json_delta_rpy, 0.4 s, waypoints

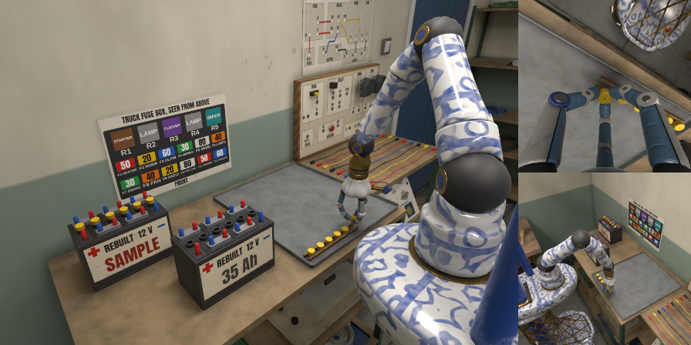R 400 -160 54, 0 0 -100, -1 100 0, 17, tips 0 -16 145, 15 8 146, -14 9 146. Base. Camera -104 615 666, 71 -55 -45, -63 -77 -4

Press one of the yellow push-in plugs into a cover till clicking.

{"arm": {"position": {"x": 5.8, "y": 32.2, "z": 53.8}, "rotation": {"roll": 0.1, "pitch": 0.1, "yaw": 0.0}, "grip": 0.02, "thumb": {"thumb_x": 0.0, "thumb_y": 12.0, "thumb_z": -6.2}, "index": {"index_x": -17.2, "index_y": -8.8, "index_z": -9.9}, "middle": {"middle_x": 16.3, "middle_y": -10.0, "middle_z": -9.6}}, "base": {"forward": 0.0, "left": 0.1, "turn_left": 0.0}}
